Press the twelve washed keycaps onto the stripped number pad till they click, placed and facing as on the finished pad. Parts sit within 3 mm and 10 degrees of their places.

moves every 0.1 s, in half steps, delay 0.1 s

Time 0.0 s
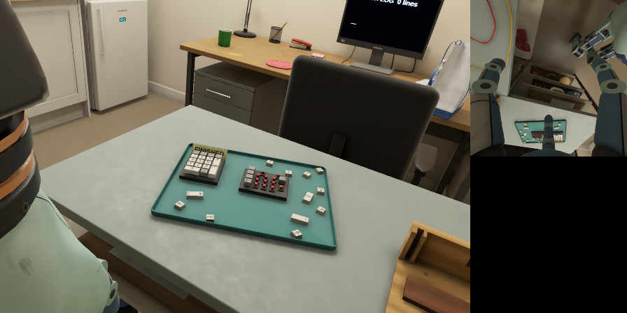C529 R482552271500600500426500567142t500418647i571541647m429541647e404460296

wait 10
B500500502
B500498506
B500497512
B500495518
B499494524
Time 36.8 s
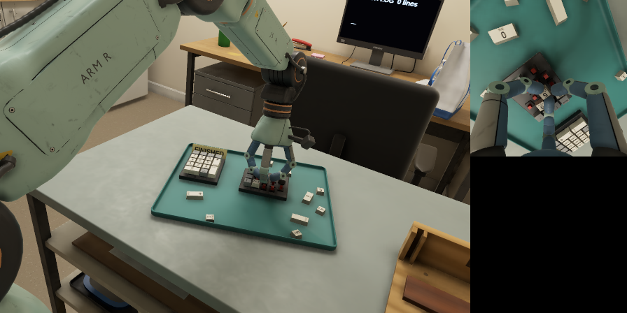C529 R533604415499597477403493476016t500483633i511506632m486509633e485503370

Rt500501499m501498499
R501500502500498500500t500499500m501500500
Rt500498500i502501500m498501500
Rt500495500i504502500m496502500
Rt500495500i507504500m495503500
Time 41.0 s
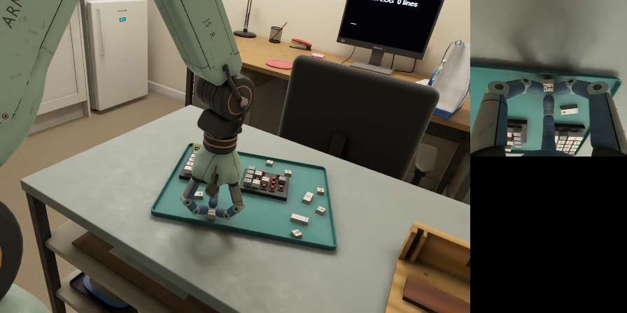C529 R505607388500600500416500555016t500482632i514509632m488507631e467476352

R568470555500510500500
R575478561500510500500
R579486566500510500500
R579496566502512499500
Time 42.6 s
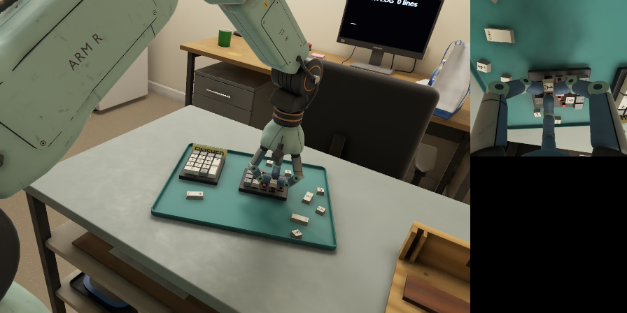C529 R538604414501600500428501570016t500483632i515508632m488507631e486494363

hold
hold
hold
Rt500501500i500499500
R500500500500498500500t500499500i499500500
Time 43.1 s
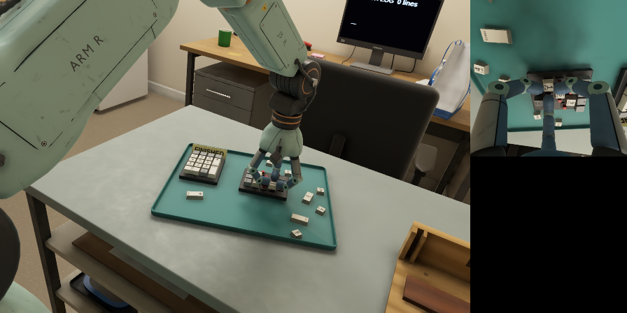C529 R538605414501600500429501570016t500483632i515508632m488507631e486494363

Rt500498500i502501500m498501500
Rt500495500i504502500m496502500
Rm493504501
Ri503502500
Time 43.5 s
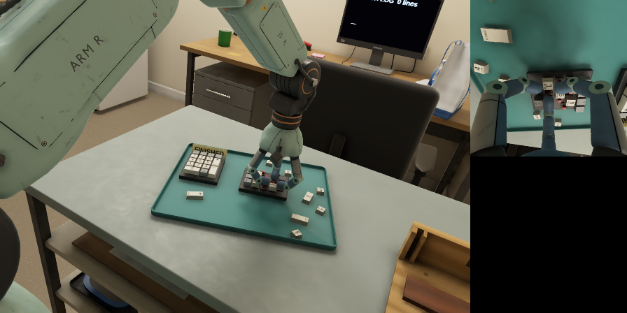C529 R538605414501600500428501569021t500479632i517510632m486508631e486494363

R500490500
R504480500500502500500
R522482499500508500500m499501500
R545492498501514502500
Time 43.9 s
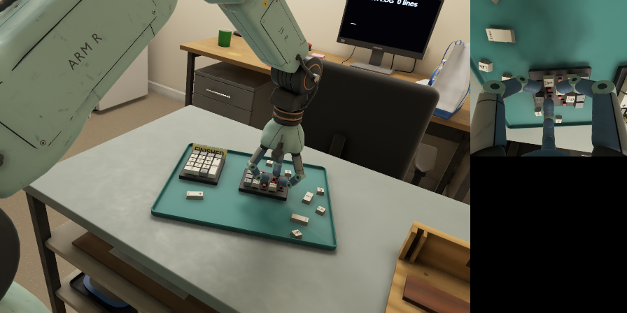C529 R538602414501600500429501570028t500477632i519511632m481511632e485493362

R573506496501522502500
R587518494500526500500
R577526496500522500500
R556526497500516500500
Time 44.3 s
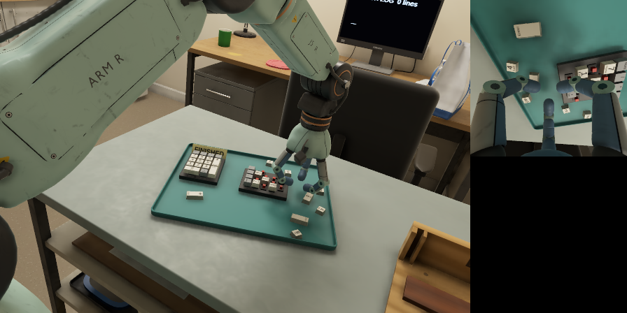C529 R554604412500600500441500581029t500477632i519511632m481511632e495500362

R530516498500510500500
hold
hold
hold
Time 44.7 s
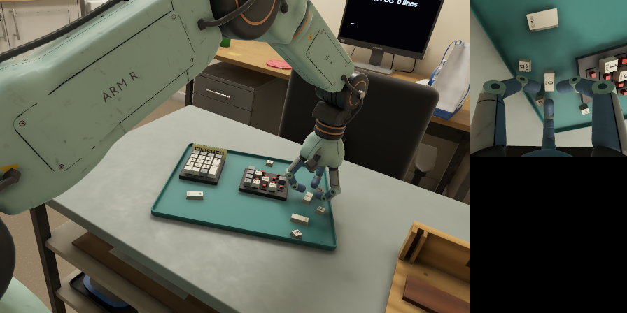C529 R560607412499600500446500584029t500477632i519511632m481511632e500506362

hold
R500508500
R500516500
R498516501
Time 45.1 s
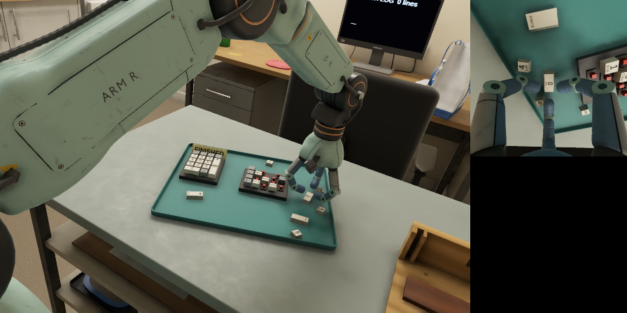C529 R560608412500600500446500584029t500477632i519511632m481511632e500506362

R498510501
R500506500502500499500
hold
hold
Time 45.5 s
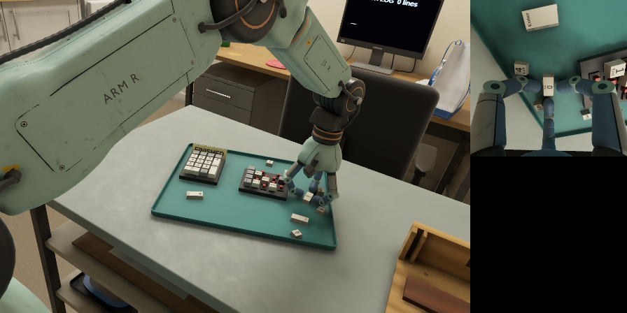C529 R559610412500600500446500584029t500477632i519511632m481511632e501507363

hold
Rt500505500i496498500m504498500
hold
Rt500505500m504497500
Rt500504500i496498500m504497500
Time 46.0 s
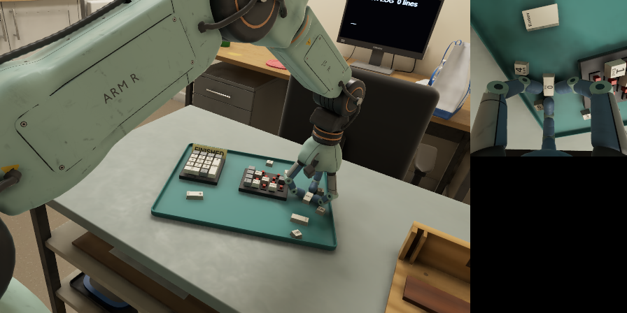C529 R559610412500600500446500584021t500482632i516510632m484510632e501507362

Rt500503500i496498500m504497500
Rt500499500i500499500m501499500
Rt500500499i499498498m501500499
hold
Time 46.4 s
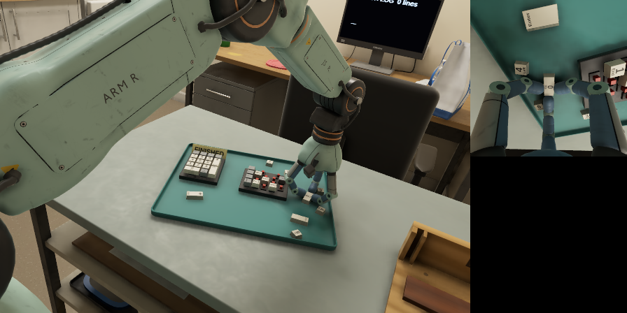C529 R559610412500600500446500584017t500483633i514509633m487507632e501507362

R500496500t500503499i498498499m501499499
R500486500
R492478501500496500500m501499500
R476472504500488500500t500502499
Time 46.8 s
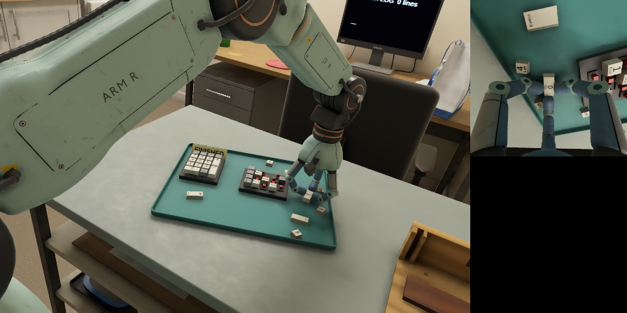C529 R559609412500600500446500584016t500483633i515509633m488507631e500507362

R456470509500478500500
R437470510500468500500
R433480512498468501500
R448494510498474501500
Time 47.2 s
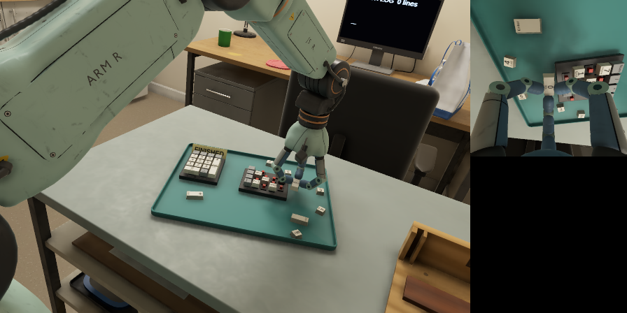C529 R549602414500600501431500573016t500483633i515509633m488507632e494499362

R467502506500484500500
R487502501500494500500
hold
hold
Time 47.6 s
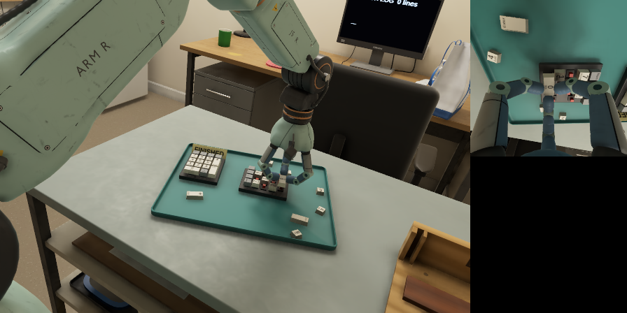C529 R543602415500600500425500566016t500483633i515509633m488507632e489496363

hold
hold
R500506500505504498500
R502512499508506494500
R501510497507504495500
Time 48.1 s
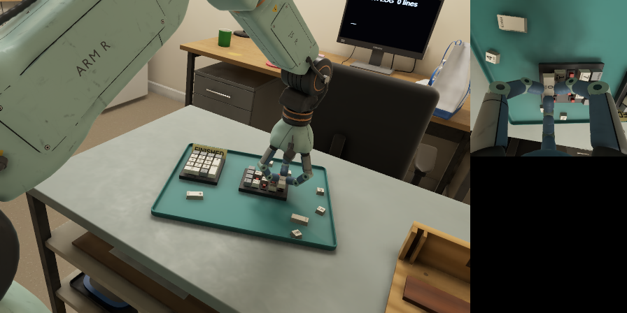C529 R543603415502600502426500567016t500483633i515509633m488507632e489496363

R500508500
hold
hold
hold
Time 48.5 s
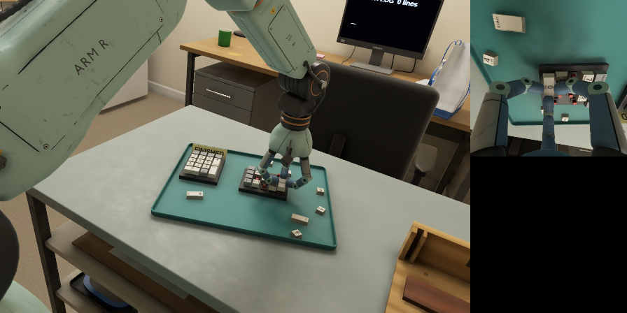C529 R543605415503600504427499568016t500483633i515509633m488507632e488495362

hold
Rt500501499i497497498
Ri498497499
Rt500501500i499499500
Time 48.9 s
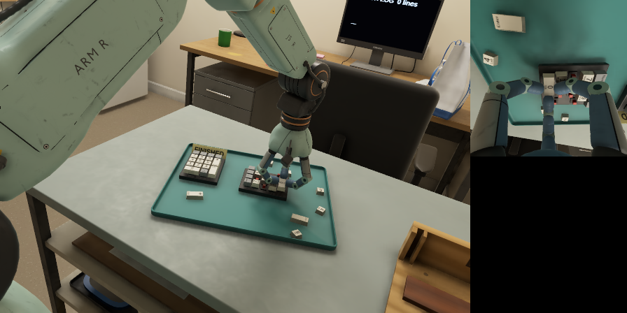C529 R543605415503600504427499568016t500483633i514509633m488507632e488495362

R500500500500498500500t500499500i501501500m499501500
Rt500497500i503502500m497502500
Rt500495500i506503500m495503500
Rt500495500m494504501
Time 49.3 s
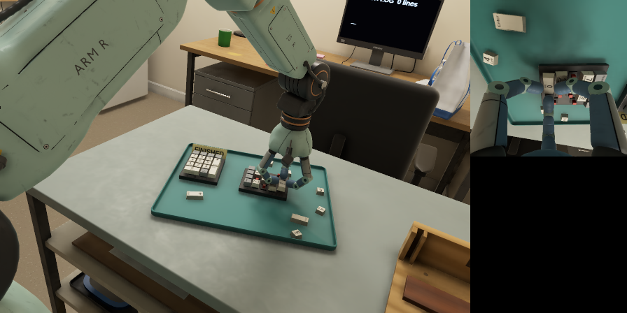C529 R543605415503600504426499567019t500481633i516510633m487508631e488495362

R500498500i505502500m495503501
R500490500
R504482500500504500500i501500500
R521482502498516501500
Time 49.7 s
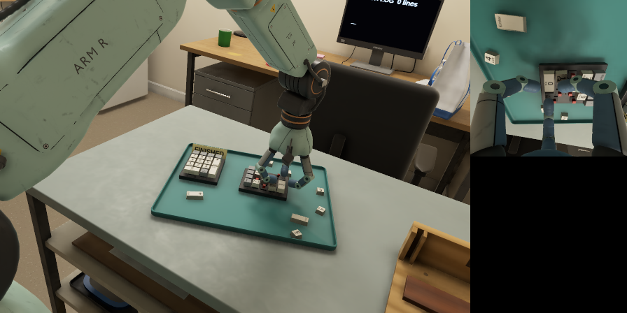C529 R543603415503600504426499567030t500477633i521512633m481511632e488495362

R544492507497528503500i499499500
R573508512497542503500
R590522515497552503500
R578528514497546503500
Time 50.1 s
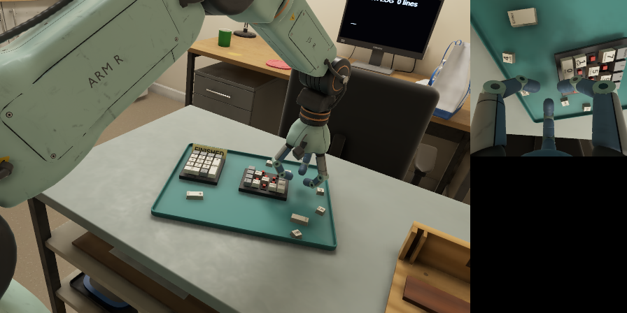C529 R555603417502600502445500584029t500477633i520511633m481511632e494501363

R557528510497534503500
R530516504500518500500
hold
R500500500
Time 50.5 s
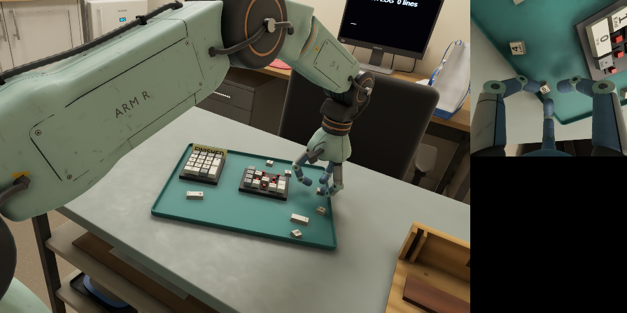C529 R565607418500600500464500593029t500477633i520511633m481511632e504515364

R498500501500500500500
hold
R500500500
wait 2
R500508500
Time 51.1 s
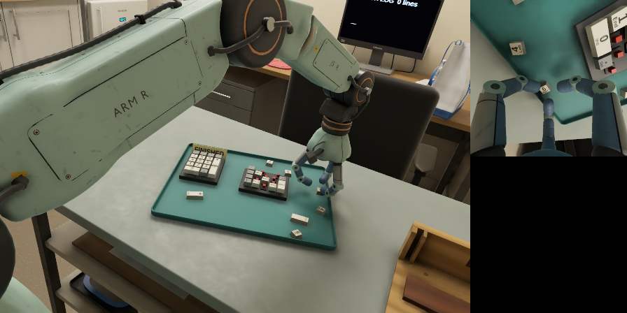C529 R565607418500600500464500593029t500477633i520511633m481511632e504515364

R498516501
R498516501
R500512500
hold
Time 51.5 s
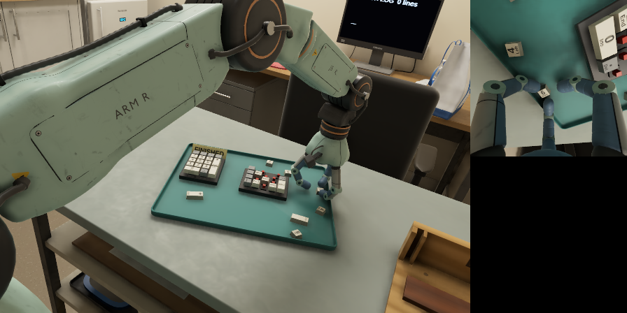C529 R565610418500600500464500593029t500477633i520511633m481511632e504516364

hold
hold
Rt500505500i496498500m504498500
hold
Rt500505500i496498500m504498500
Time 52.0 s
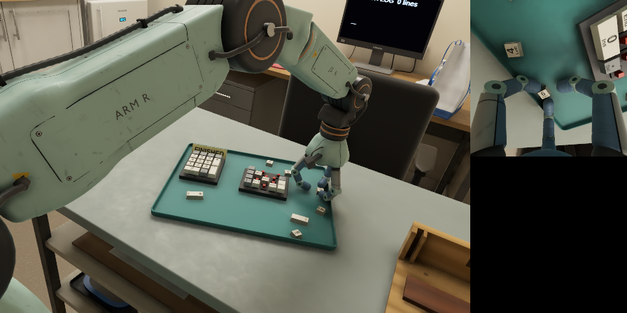C529 R565610418500600500464500593026t500479633i518510633m482510633e504516364

Rt500504500i496497500m504497500
Rt500504500i496497500m504497500
Rt500499500i498499500m500499500
Rt500500498i499500499m502498498
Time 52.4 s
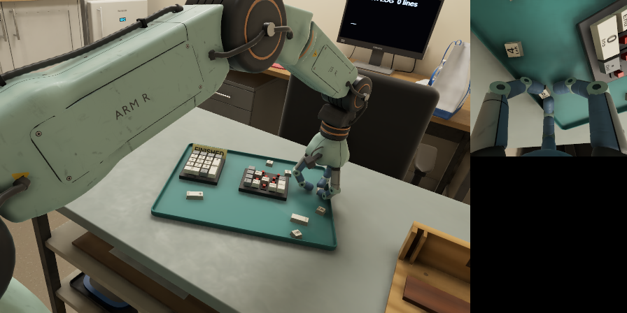C529 R565610418500600500464500593017t500483634i514507633m485509633e504516364

hold
R500496500t500503499i498499499m503498499
R500486500
R495480502500510500500
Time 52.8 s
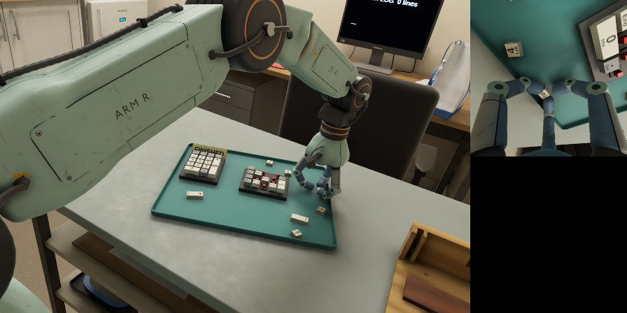C529 R565610418500600500464500593016t500482633i513507632m486509633e504516364

R482480504500528500500m502497498
R467480506500550500500
R455478507500570500500
R447476508500584500500
